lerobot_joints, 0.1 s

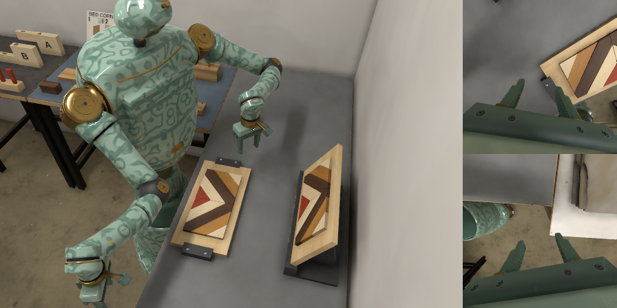R joints 52 -8 68 104 73 142 2, 354 -495 93, -2 0 -100, 66 -75 -1, 60. L joints 54 47 -65 131 111 -127 100, 334 181 122, 0 -1 -100, -36 -93 1, 60. Torso joints 393. Base. Camera 867 -592 1063, -43 54 -72, 78 62 0
{"right_j1.pos": 52.4, "right_j2.pos": -7.8, "right_j3.pos": 68.3, "right_j4.pos": 103.7, "right_j5.pos": 73.1, "right_j6.pos": 142.5, "right_j7.pos": 2.3, "right_grip.pos": 55, "left_j1.pos": 54.0, "left_j2.pos": 46.6, "left_j3.pos": -64.6, "left_j4.pos": 130.7, "left_j5.pos": 110.7, "left_j6.pos": -127.2, "left_j7.pos": 99.6, "left_grip.pos": 55, "t1.pos": 392.7, "forward.pos": 0.0, "left.pos": 0.0, "turn_left.pos": 0.0}

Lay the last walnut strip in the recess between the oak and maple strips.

{"right_j1.pos": 52.4, "right_j2.pos": -7.8, "right_j3.pos": 68.3, "right_j4.pos": 103.7, "right_j5.pos": 73.1, "right_j6.pos": 142.5, "right_j7.pos": 2.4, "right_grip.pos": 55, "left_j1.pos": 53.7, "left_j2.pos": 48.1, "left_j3.pos": -64.1, "left_j4.pos": 130.9, "left_j5.pos": 110.7, "left_j6.pos": -126.8, "left_j7.pos": 98.2, "left_grip.pos": 55, "t1.pos": 392.8, "forward.pos": 0.1, "left.pos": 0.2, "turn_left.pos": 0.0}
